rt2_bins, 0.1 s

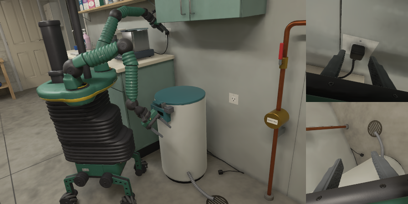R 535 -164 618, 62 19 -76, -66 -39 -64, 62. L 461 760 1122, 53 54 -65, 72 -70 0, 52. Base. Camera 730 -1300 1260, -20 91 -36, 98 17 -11

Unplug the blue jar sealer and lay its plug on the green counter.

0 128 128 128 128 128 128 109 131 132 124 128 128 129 134 128 128 128
